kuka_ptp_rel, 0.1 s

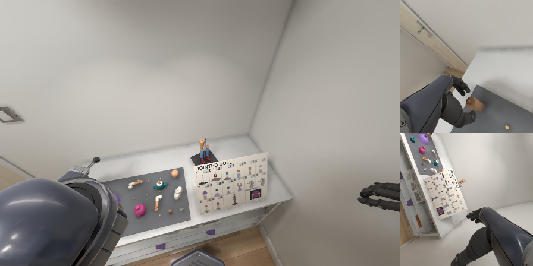R joints 91 66 -45 113 98 -101 -49, 358 -362 495, 30 -17 -94, 51 86 0, 96, tips 15 -12 123, 21 106 124, 4 106 125, -13 107 122, -28 104 102. L joints 95 62 -108 37 42 -36 72, 216 775 95, 0 0 -100, 6 -100 0, 44, tips 15 -17 124, 24 -76 125, 6 -76 125, -10 -40 66, -22 -39 60. Torso joints 721. Base. Camera 109 31 849, 69 27 -68, 36 -93 0

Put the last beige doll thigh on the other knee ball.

L: PTP_REL {A1 -1.14, A2 -0.87, A3 0.38, A4 -2.16, A5 0.21, A6 1.08, A7 -0.41}
L: GRIP(43.7)
